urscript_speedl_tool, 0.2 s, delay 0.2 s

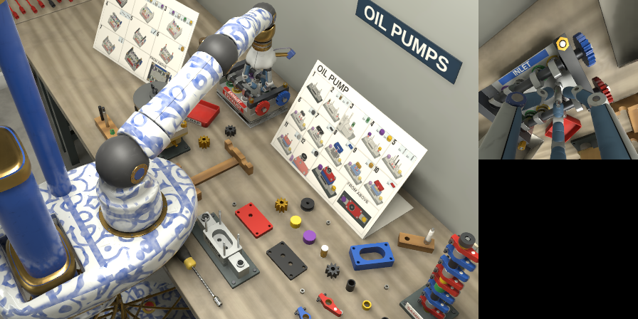R 72 1129 1327, 0 100 0, -45 0 -89, 18, tips 0 -17 146, 15 9 147, -15 9 146. Base. Camera 1236, 0 74 67, 100 -1 0

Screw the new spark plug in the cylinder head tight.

speedl(in_tool([-0.001, 0.000, -0.004, 0.00, 0.00, 0.02]), a=5)
rq_move(238)
set_thumb([0.000, 0.020, 0.000])
set_index([-0.026, -0.015, -0.005])
set_middle([0.024, -0.014, 0.000])
set_base([0.000, 0.000, 0.00])
